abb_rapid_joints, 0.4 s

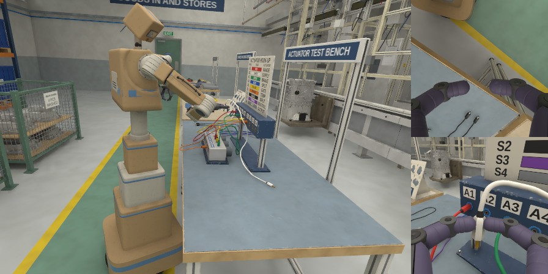R joints 54 28 -103 104 67 -46 126, 541 -122 280, 97 21 -9, 21 -98 0, 7, tips 0 -12 129, 0 12 131. L joints 113 61 -111 127 -82 9 82, 303 362 239, 0 -1 -100, -29 96 -1, 22, tips 0 19 130, 0 -19 131. Torso joints 597. Base. Camera -295 -1353 550, 47 83 -32, 88 -48 5
T_ROB_R: MoveAbsJ [53.6,28.3,-103.4,104.2,66.7,-46.1,125.5], vmax, fine, tool0;
T_ROB_R: g_MoveTo 7.2;
T_ROB_R: Set_thumb [0.0,-12.2,129.5];
T_ROB_R: Set_index [0.0,11.6,131.1];
T_ROB_L: MoveAbsJ [113.5,60.6,-111.2,126.9,-82.5,8.5,81.9], vmax, fine, tool0;
T_ROB_L: g_MoveTo 21.8;
T_ROB_L: Set_thumb [0.0,19.4,130.2];
T_ROB_L: Set_index [0.0,-18.9,130.5];
Set_torso [597.2];
Set_base [0.0,0.0,0.0];

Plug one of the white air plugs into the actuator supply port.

T_ROB_R: MoveAbsJ [53.5,28.4,-103.5,104.3,66.9,-46.0,125.4], vmax, fine, tool0;
T_ROB_R: g_MoveTo 0.0;
T_ROB_R: Set_thumb [0.0,-5.9,125.4];
T_ROB_R: Set_index [0.0,1.6,126.0];
T_ROB_L: MoveAbsJ [113.6,60.5,-111.1,127.2,-82.5,8.5,82.3], vmax, fine, tool0;
T_ROB_L: Set_thumb [0.0,19.8,130.3];
T_ROB_L: Set_index [0.0,-19.5,130.8];
Set_base [35.7,110.8,-11.7];
